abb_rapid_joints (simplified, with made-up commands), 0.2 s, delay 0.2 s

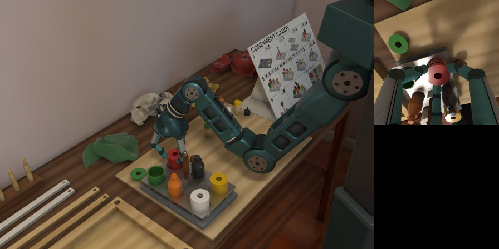R joints -46 26 113 15 -102 164, 373 334 94, 2 -1 -100, -35 -94 0, 43, tips 0 -28 152, 28 16 152, -25 15 151. Torso joints 605. Base. Camera -532 614 887, 76 -28 -59, -37 -93 -5
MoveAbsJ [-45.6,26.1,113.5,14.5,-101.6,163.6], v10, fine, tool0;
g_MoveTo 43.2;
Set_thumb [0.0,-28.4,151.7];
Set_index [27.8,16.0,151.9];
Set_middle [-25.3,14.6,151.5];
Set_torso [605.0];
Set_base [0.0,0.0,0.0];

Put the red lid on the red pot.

MoveAbsJ [-45.6,25.5,113.1,14.5,-100.6,163.3], v20, fine, tool0;
g_MoveTo 27.6;
Set_thumb [1.0,-16.5,147.5];
Set_index [7.8,5.0,142.9];
Set_middle [-7.2,10.6,145.4];
Set_base [-0.2,0.0,0.0];
